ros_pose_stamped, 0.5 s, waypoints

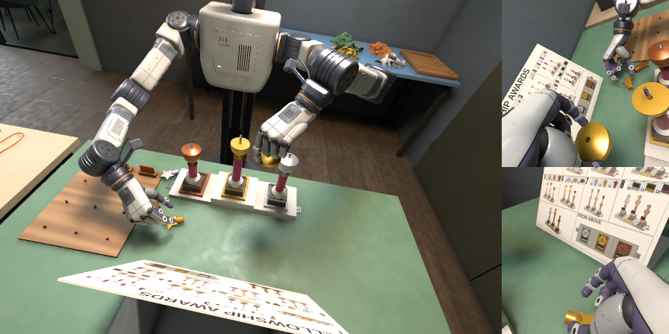R 700 -55 837, -30 60 -74, 89 45 0, 22, tips 15 21 125, 15 72 125, 6 44 74, -10 40 66, -21 39 60. L 627 185 1043, 0 0 -100, -67 74 0, 32, tips 15 -14 124, 15 -78 126, 6 -45 63, -10 -43 56, -22 -42 51. Base. Camera 1067 156 1417, -72 -2 -69, -14 98 12
right_pose: {position: {x: 0.6998, y: -0.0546, z: 0.8366}, orientation: {x: -0.489, y: -0.794, z: -0.190, w: 0.308}}
right_gripper: {position: 0.0217}
right_thumb: {thumb_x: 0.0151, thumb_y: 0.0212, thumb_z: 0.1247}
right_index: {index_x: 0.0154, index_y: 0.0721, index_z: 0.1254}
right_middle: {middle_x: 0.0063, middle_y: 0.0437, middle_z: 0.0745}
right_ring: {ring_x: -0.0097, ring_y: 0.0399, ring_z: 0.0665}
right_little: {little_x: -0.0212, little_y: 0.0392, little_z: 0.0597}
left_pose: {position: {x: 0.6265, y: 0.1846, z: 1.0429}, orientation: {x: 0.360, y: -0.933, z: -0.002, w: 0.001}}
left_gripper: {position: 0.0319}
left_thumb: {thumb_x: 0.0151, thumb_y: -0.0144, thumb_z: 0.1245}
left_index: {index_x: 0.0153, index_y: -0.0778, index_z: 0.1256}
left_middle: {middle_x: 0.0063, middle_y: -0.0448, middle_z: 0.0632}
left_ring: {ring_x: -0.0102, ring_y: -0.0425, ring_z: 0.0558}
left_little: {little_x: -0.0219, little_y: -0.0419, little_z: 0.0505}
base: {forward: 0.0000, left: 0.0000, turn_left: 0.000}

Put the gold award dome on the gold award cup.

right_pose: {position: {x: 0.6999, y: -0.0548, z: 0.8368}, orientation: {x: -0.489, y: -0.794, z: -0.190, w: 0.307}}
right_thumb: {thumb_x: 0.0150, thumb_y: 0.0212, thumb_z: 0.1247}
right_index: {index_x: 0.0151, index_y: 0.0719, index_z: 0.1255}
right_middle: {middle_x: 0.0057, middle_y: 0.0438, middle_z: 0.0739}
right_ring: {ring_x: -0.0098, ring_y: 0.0400, ring_z: 0.0659}
right_little: {little_x: -0.0215, little_y: 0.0392, little_z: 0.0592}
left_pose: {position: {x: 0.5918, y: 0.1306, z: 1.0636}, orientation: {x: 0.385, y: -0.923, z: -0.002, w: 0.001}}
left_gripper: {position: 0.0166}
left_thumb: {thumb_x: 0.0154, thumb_y: -0.0252, thumb_z: 0.1226}
left_index: {index_x: 0.0154, index_y: -0.0672, index_z: 0.1235}
left_middle: {middle_x: 0.0063, middle_y: -0.0449, middle_z: 0.0631}
left_ring: {ring_x: -0.0104, ring_y: -0.0428, ring_z: 0.0558}
left_little: {little_x: -0.0215, little_y: -0.0419, little_z: 0.0504}
base: {forward: 0.0000, left: 0.0002, turn_left: 0.000}
